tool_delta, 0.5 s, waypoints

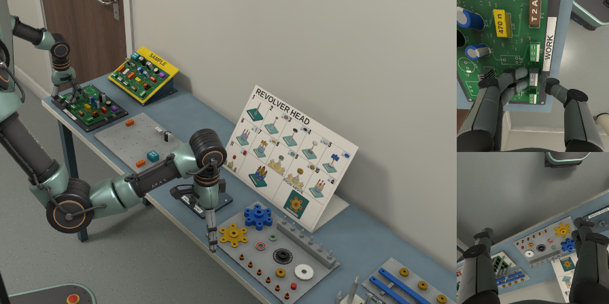R -1 1002 930, 0 100 0, -30 0 95, 126, tips 0 -75 146, 12 74 147, -12 74 147. L -536 1222 1734, 2 100 2, -74 2 -67, 17, tips 0 18 146, 12 -17 147, -12 -16 147. Base. Camera 1245, 4 64 77, 100 -6 0

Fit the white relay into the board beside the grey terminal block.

R500500500500500500500 L507496474500500500503t500502500i500498500m500499500 B500500500
